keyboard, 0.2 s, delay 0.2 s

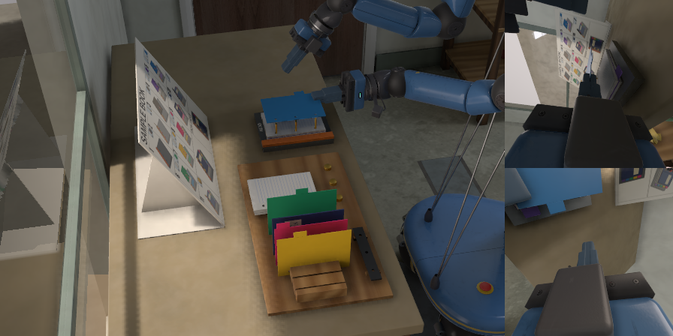R 44 1001 1605, -63 76 -15, -76 -65 -11, 0. L 116 1038 1510, -97 0 -25, 0 100 0, 0. Base. Camera 1109, -3 64 77, 100 5 0

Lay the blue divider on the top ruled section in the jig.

L> f4 s1 x1
